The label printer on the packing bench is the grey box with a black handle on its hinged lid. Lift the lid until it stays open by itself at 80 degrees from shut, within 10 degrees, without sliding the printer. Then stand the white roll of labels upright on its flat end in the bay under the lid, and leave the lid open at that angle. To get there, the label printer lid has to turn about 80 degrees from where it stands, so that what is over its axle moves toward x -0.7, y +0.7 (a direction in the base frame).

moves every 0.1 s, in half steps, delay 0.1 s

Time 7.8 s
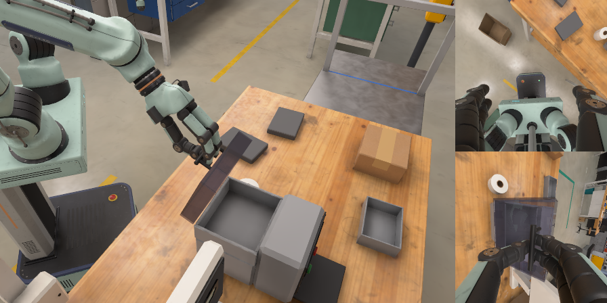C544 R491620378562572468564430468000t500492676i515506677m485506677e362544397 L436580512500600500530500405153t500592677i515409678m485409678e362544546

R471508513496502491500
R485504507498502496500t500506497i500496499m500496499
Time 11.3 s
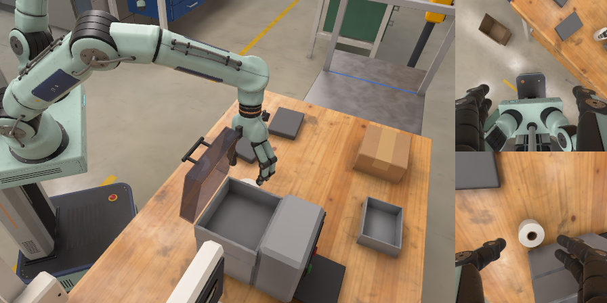C544 R523669412502598481570485430096t500440677i515558678m485558678e437576415 L436580512500600500530500405153t500592677i515409678m485409678e361544546

hold
hold
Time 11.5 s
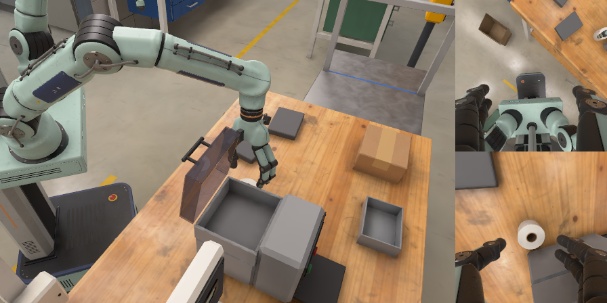C544 R523670412502598481570485430096t500440677i515558678m485558678e437576415 L436580512500600500530500405153t500592677i515409678m485409678e361544546

hold
hold
R500502500t500501500
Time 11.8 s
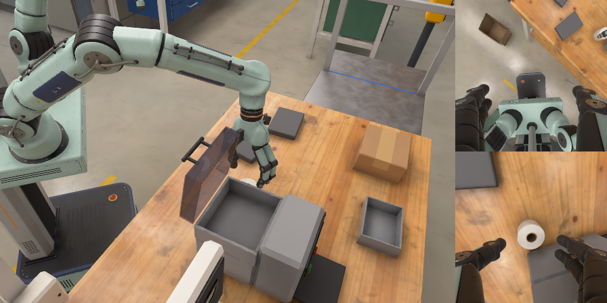C544 R523670412502598481570485430096t500440677i515558678m485558678e437576415 L436580512500600500531500405153t500592677i515409678m485409678e361544546

R498514496t500504500i500496500m500496500
R499528492i500497500m500497500e503510488
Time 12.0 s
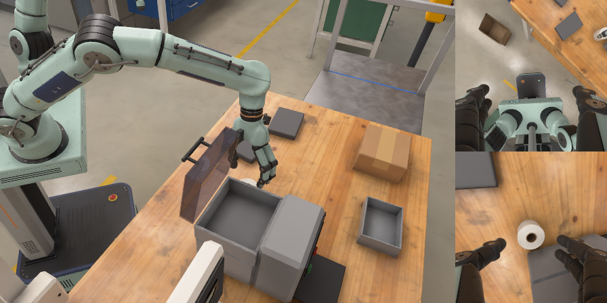C544 R523671412502598481570485430094t500441677i515558678m485558678e437577415 L436580512500600500531500405153t500592677i515409678m485409678e361544546

R498540490t500501500i500499500m500499500
R500546491i500499500m500499500
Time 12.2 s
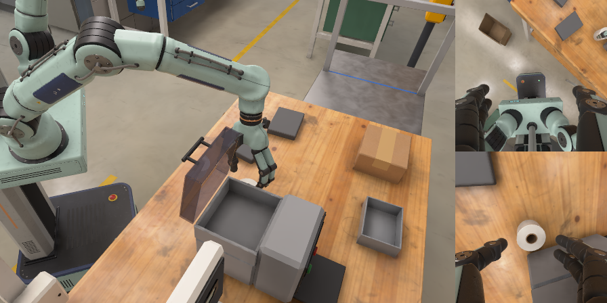C544 R523675411502598480570485430090t500443677i515556678m485556678e438578413 L436580512500600500531500405153t500592677i515409678m485409678e361544546

R500548491t500504500i500495500m500495500
R500544491499500498500t500499500i500499500m500499500
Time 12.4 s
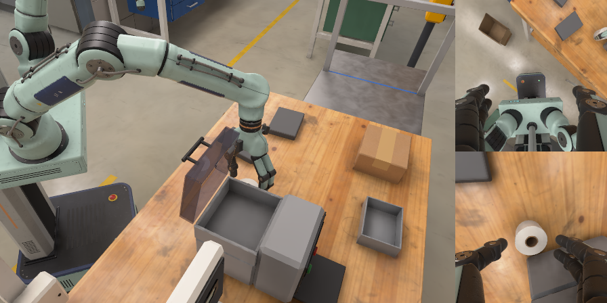C544 R523680410502598481570485430089t500443677i515555678m485555678e439580413 L436580512500600500530500405153t500592677i515409678m485409678e361544546

R500538491t500502500i500498500m500498500
R499530494t500499500i500501500m500501500
